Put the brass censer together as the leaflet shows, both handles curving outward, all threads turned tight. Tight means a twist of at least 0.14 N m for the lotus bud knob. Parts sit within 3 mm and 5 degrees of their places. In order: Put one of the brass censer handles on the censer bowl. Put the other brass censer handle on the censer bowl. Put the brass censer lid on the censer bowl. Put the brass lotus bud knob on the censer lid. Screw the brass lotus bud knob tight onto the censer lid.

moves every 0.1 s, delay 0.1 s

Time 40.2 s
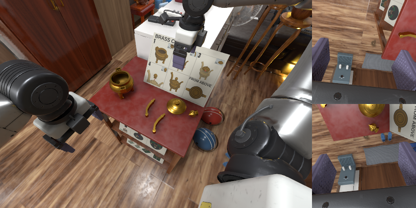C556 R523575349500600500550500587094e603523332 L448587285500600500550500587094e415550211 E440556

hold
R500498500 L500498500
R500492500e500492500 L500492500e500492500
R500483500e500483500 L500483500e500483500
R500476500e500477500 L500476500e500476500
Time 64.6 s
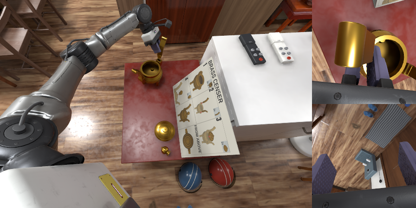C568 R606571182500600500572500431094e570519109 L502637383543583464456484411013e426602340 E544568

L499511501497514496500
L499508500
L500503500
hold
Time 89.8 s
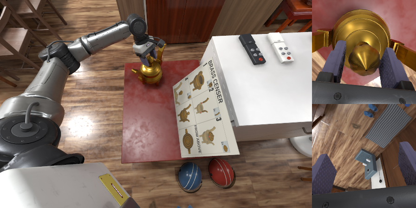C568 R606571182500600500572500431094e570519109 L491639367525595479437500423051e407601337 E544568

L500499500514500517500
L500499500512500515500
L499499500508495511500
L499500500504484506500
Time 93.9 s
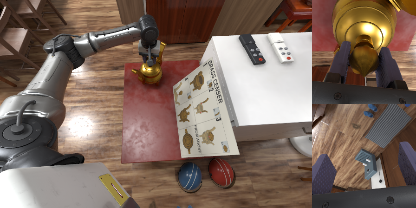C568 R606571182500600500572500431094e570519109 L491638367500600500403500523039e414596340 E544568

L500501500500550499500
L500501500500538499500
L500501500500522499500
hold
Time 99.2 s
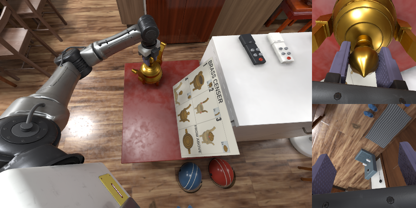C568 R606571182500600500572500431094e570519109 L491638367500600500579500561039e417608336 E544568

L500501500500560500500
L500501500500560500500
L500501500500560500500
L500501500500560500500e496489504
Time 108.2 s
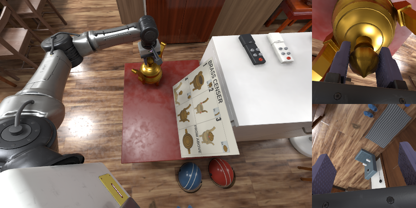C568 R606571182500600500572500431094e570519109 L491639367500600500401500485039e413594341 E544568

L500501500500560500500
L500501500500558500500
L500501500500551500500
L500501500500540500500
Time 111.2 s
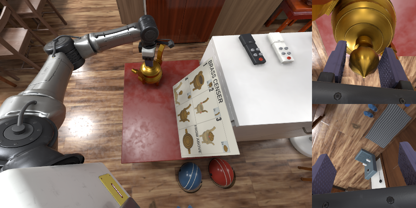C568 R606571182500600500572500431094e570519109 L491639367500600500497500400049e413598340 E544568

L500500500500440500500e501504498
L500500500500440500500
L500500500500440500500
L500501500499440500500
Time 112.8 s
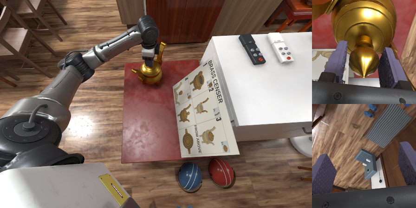C568 R606571182500600500572500431094e570519109 L491639367500600500513500599043e418611334 E544568

L500500500500501500490
L500500500500501500490
L500500500500508500490
L500500500500521500500e497492504
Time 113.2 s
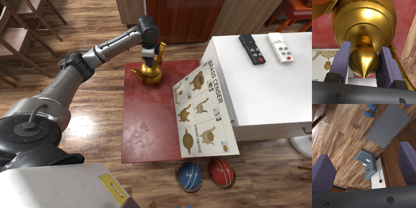C568 R606571182500600500572500431094e570519109 L491639367500600500514500599039e418611334 E544568

L500500500500537500500
L500500500500550500500
L500500500500557500500
L500500500500560500500
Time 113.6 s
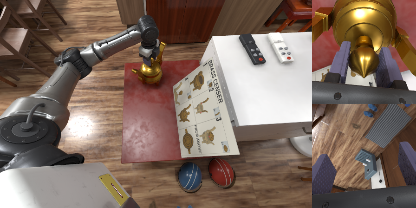C568 R606571182500600500572500431094e570519109 L491639367500600500565500576039e416608336 E544568

L500500500500560500500
L500500500500560500500
L500500500500560500500
L500500500500560500500
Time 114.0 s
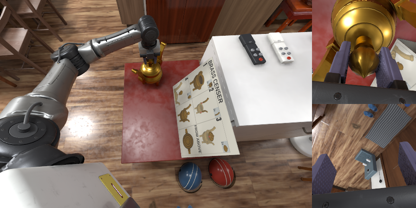C568 R606571182500600500572500431094e570519109 L491639367500600500600500501039e415604338 E544568

L500500500500560499500
L500500500500560499500
L500500500500560499500e497490503
L500500500500560499500
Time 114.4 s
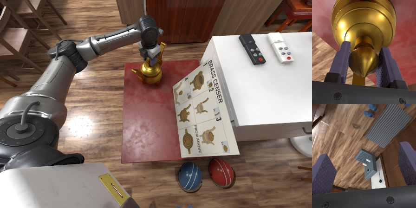C568 R606571182500600500572500431094e570519109 L491639367500600500566500425039e414601339 E544568

L500500500500560499500
L500500500500560500500
L500500500500560500500
L500500500500560500500
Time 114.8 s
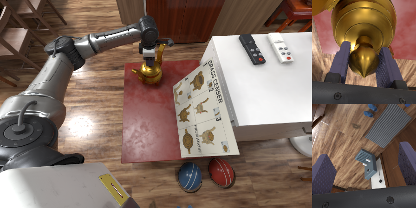C568 R606571182500600500572500431094e570519109 L491639367500600500487500401039e414598340 E544568

L500500500500560500500
L500500500500560500500
L500500500500560500500
L500500500500560500500
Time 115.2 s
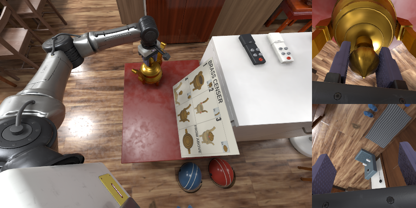C568 R606571182500600500572500431094e570519109 L491639367500600500416500445039e413596340 E544568

L500500500500560500500
L500500500500560500500e498492502
L500500500500560500500
L500500500500560500500
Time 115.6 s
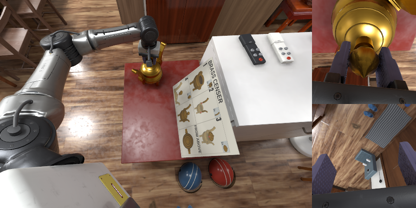C568 R606571182500600500572500431094e570519109 L491639367500600500404500527039e413593341 E544568

L500500500500555500500
L500500500500546500500
L500500500500531500500
L500500500500515500500
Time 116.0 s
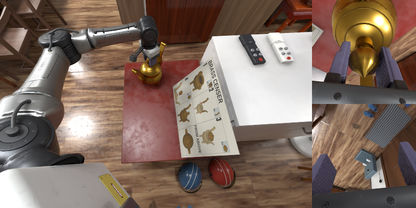C568 R606571182500600500572500431094e570519109 L491639367500600500445500584039e413591342 E544568

hold
hold
L500500500500500500510
hold
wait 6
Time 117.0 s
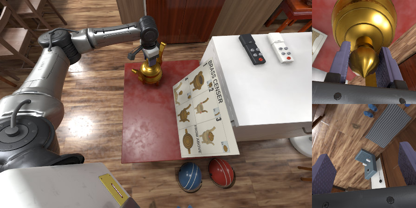C568 R606571182500600500572500431094e570519109 L491639367500600500452500588039e413591342 E544568

hold
hold
L500500500500498500500
L500500500500486500500
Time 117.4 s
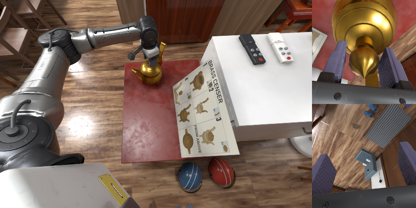C568 R606571182500600500572500431094e570519109 L491639367500600500452500588049e413591342 E544568

L500500500500471500500
L500500500500456500500
L500500500500446500500
L500500500500441500500
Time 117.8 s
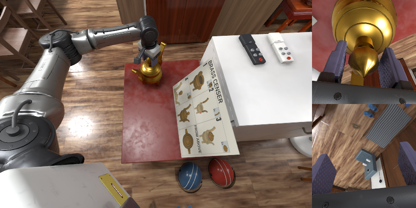C568 R606571182500600500572500431094e570519109 L491639367500600500417500556049e413592341 E544568

L500500500500440500500e500501500
L500500500500440500500
L500500500500440500500
L500500500500440500500
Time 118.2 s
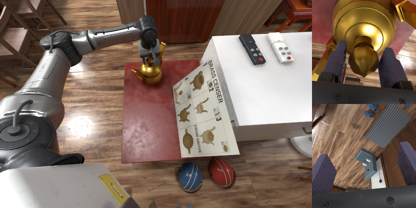C568 R606571182500600500572500431094e570519109 L491639367500600500403500475049e413593341 E544568

L500500500500440500500
L500500500500440500500
L500500499499440500500
L500500500499440500500
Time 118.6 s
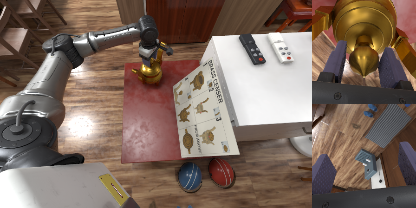C568 R606571182500600500572500431094e570519109 L491639367500600500456500410049e413596340 E544568

L500500500500440500500
L500501500500440500500
L500500500500440500500e501503499
L500500500500440500500
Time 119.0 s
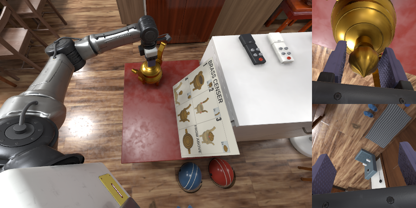C568 R606571182500600500572500431094e570519109 L491639367501600500539500408049e414599339 E544568

L500499500500440500500
L500500500499440500500
L500501500499440500500
L500500500500440500500
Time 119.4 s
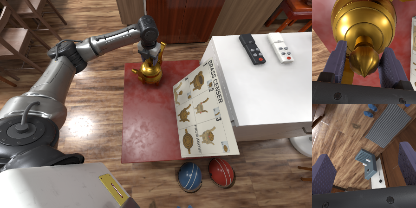C568 R606571182500600500572500431094e570519109 L491639367500600500595499469049e414601339 E544568

L500500500500440500500
L500500500500440500500
L500501500500440500500
L500500500500440500500
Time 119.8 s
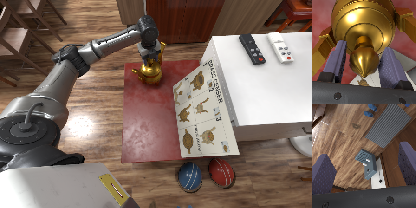C568 R606571182500600500572500431094e570519109 L490639367500600500586500551049e415605337 E544568

L500500500500442500500e504508497
L500500500500450500500
L500500500500461500460
L500500500500477500460
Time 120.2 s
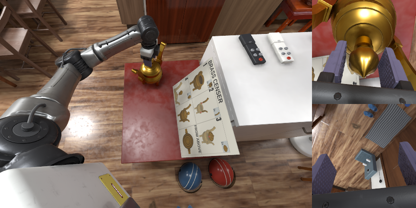C568 R606571182500600500572500431094e570519109 L490639367500600500526500596049e417609335 E544568

L501500500500491500460
L500500500
L500500500500501500460
L500500500500501500460
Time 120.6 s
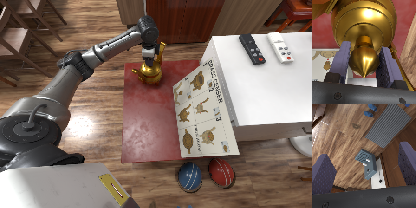C568 R606571182500600500572500431094e570519109 L491639367500600500513500599040e417610335 E544568

hold
hold
L500501500500507500500
L500504500500519500500
L500507500500532500500
